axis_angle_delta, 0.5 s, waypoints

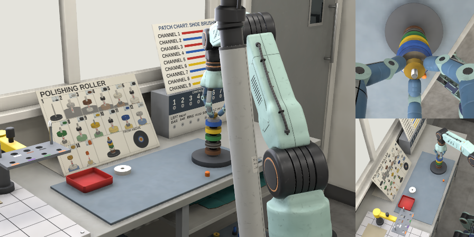R 490 -245 984, -1 0 -100, -100 6 1, 26, tips 0 -21 146, 18 11 146, -19 11 146. Base. Camera -673 877 1457, 74 -61 -29, -64 -77 0

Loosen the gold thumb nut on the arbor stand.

position: 0.0 0.0 0.1; rotation: 0.01 0.00 1.00 59.9; gripper: 0.8; thumb: 0.0 1.0 -0.5; index: -1.1 -0.7 -0.6; middle: 1.2 -0.7 -0.6
base: 0.0 0.0 0.0
